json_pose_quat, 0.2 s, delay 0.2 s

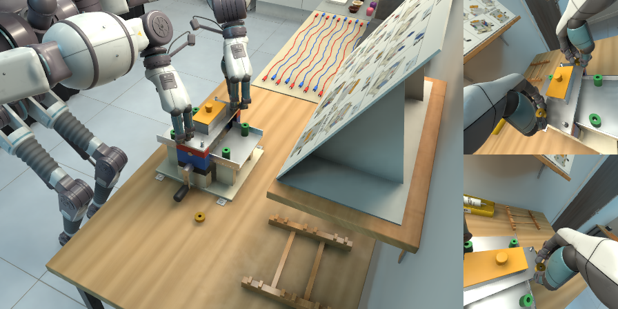R 667 -95 977, 1 2 -100, 74 -68 0, 17, tips 21 40 153, 33 77 154, 9 77 154. L 728 93 977, -1 1 -100, -72 70 1, 17, tips 20 -40 153, 34 -77 154, 8 -77 154. Base. Camera 1121 -716 1607, -32 65 -68, 89 45 1
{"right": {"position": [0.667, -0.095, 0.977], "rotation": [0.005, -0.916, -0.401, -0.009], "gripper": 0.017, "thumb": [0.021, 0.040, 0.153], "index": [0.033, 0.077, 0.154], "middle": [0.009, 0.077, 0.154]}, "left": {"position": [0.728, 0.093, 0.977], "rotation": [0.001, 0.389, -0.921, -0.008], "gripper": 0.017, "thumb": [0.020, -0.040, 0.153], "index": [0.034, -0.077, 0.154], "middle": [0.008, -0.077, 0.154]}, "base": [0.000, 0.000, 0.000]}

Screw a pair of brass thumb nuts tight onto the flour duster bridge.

{"right": {"position": [0.666, -0.095, 0.976], "rotation": [0.001, -0.935, -0.355, -0.004], "gripper": 0.019, "thumb": [0.022, 0.039, 0.152], "index": [0.034, 0.079, 0.154], "middle": [0.008, 0.079, 0.154]}, "left": {"position": [0.726, 0.092, 0.976], "rotation": [0.007, 0.350, -0.937, -0.006], "gripper": 0.020, "thumb": [0.021, -0.038, 0.153], "index": [0.034, -0.079, 0.155], "middle": [0.008, -0.079, 0.154]}}
